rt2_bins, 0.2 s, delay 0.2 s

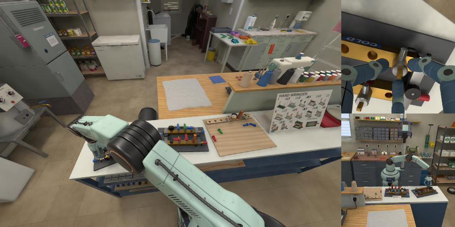R 379 539 78, 1 -1 -100, -2 100 -1, 31, tips 0 -23 147, 20 12 147, -20 11 146. Base. Head -6 47. Camera 51 202 715, 68 -7 -73, -11 -99 0

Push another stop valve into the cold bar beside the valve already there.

0 136 94 138 127 128 123 200 128 128 128 128 128 128 128 128 128 128 128 128 128 128
